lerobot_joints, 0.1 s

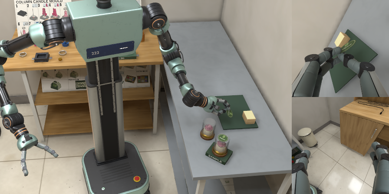R joints -47 63 101 16 15 121, 393 -417 953, 80 34 -50, 41 -91 2, 126, tips 0 -75 146, 12 74 147, -12 74 147. L joints -18 24 103 -39 -84 118, 348 556 955, 13 87 -47, 34 -48 -81, 0, tips 0 4 145, 12 -6 146, -12 -4 146. Torso joints 865. Base. Camera 1405 -295 2140, -71 26 -65, 34 94 1
{"right_j1.pos": -47.4, "right_j2.pos": 62.9, "right_j3.pos": 100.8, "right_j4.pos": 15.5, "right_j5.pos": 14.6, "right_j6.pos": 120.7, "right_grip.pos": 100, "right_thumb_x.pos": 0.0, "right_thumb_y.pos": -74.9, "right_thumb_z.pos": 145.6, "right_index_x.pos": 11.5, "right_index_y.pos": 73.6, "right_index_z.pos": 146.7, "right_middle_x.pos": -11.5, "right_middle_y.pos": 73.6, "right_middle_z.pos": 146.7, "left_j1.pos": -18.1, "left_j2.pos": 24.2, "left_j3.pos": 102.8, "left_j4.pos": -39.2, "left_j5.pos": -84.4, "left_j6.pos": 118.2, "left_grip.pos": 0, "left_thumb_x.pos": 0.0, "left_thumb_y.pos": 3.5, "left_thumb_z.pos": 144.8, "left_index_x.pos": 11.5, "left_index_y.pos": -5.8, "left_index_z.pos": 145.9, "left_middle_x.pos": -11.5, "left_middle_y.pos": -4.1, "left_middle_z.pos": 146.2, "t1.pos": 864.8, "forward.pos": 0.0, "left.pos": 0.0, "turn_left.pos": 0.0}

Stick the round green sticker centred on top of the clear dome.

{"right_j1.pos": -47.4, "right_j2.pos": 62.9, "right_j3.pos": 100.8, "right_j4.pos": 15.5, "right_j5.pos": 14.6, "right_j6.pos": 120.7, "right_grip.pos": 100, "right_thumb_x.pos": 0.0, "right_thumb_y.pos": -74.9, "right_thumb_z.pos": 145.6, "right_index_x.pos": 11.5, "right_index_y.pos": 73.6, "right_index_z.pos": 146.8, "right_middle_x.pos": -11.5, "right_middle_y.pos": 73.6, "right_middle_z.pos": 146.8, "left_j1.pos": -22.7, "left_j2.pos": 20.6, "left_j3.pos": 112.7, "left_j4.pos": -38.6, "left_j5.pos": -81.6, "left_j6.pos": 117.6, "left_grip.pos": 0, "left_thumb_x.pos": 0.0, "left_thumb_y.pos": -2.8, "left_thumb_z.pos": 142.0, "left_index_x.pos": 11.5, "left_index_y.pos": -1.4, "left_index_z.pos": 144.4, "left_middle_x.pos": -11.5, "left_middle_y.pos": 1.2, "left_middle_z.pos": 144.4, "t1.pos": 864.8, "forward.pos": 0.0, "left.pos": 0.0, "turn_left.pos": 0.0}
